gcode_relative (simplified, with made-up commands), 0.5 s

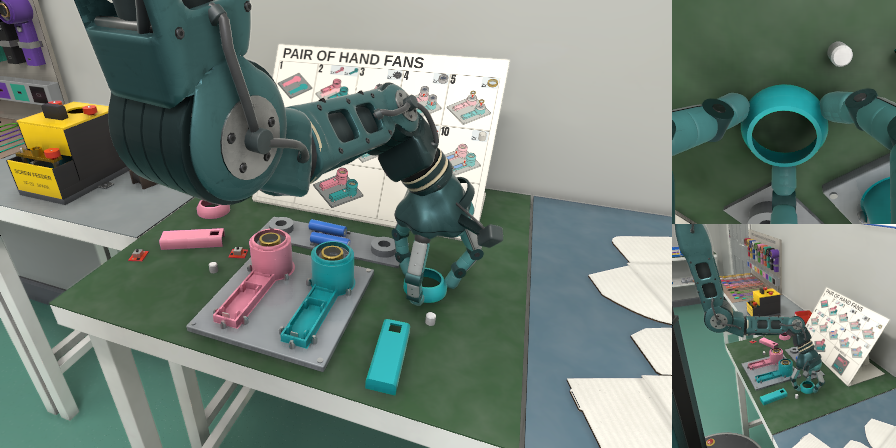R 420 18 24, 0 -1 -100, -75 66 -1, 54, tips 0 -35 152, 31 18 152, -31 18 152. Base. Camera -22 -266 422, 59 62 -51, 72 -69 0

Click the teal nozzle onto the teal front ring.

G91 G1 X-53.0 Y64.0 Z67.3 A0.0 B-0.1 C12.8 S39.5
M100 (middle) 0.9 -0.2 -0.4
